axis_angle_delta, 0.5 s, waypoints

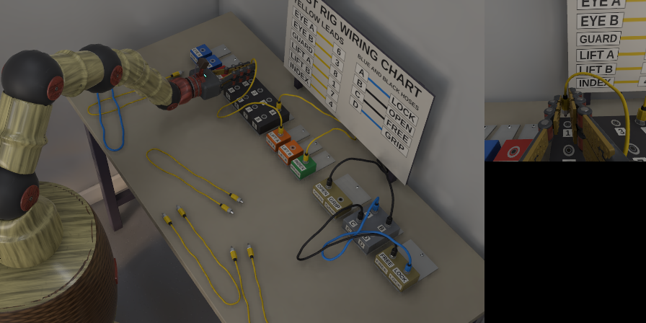R 634 605 97, 91 40 -13, 40 -92 1, 13. Base. Camera 354 -866 1502, 11 62 -78, 99 -17 1

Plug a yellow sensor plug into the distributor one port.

position: 0.0 -0.1 -0.5; rotation: 0.02 1.00 -0.03 0.1; gripper: 0.0
base: 0.0 0.0 0.0
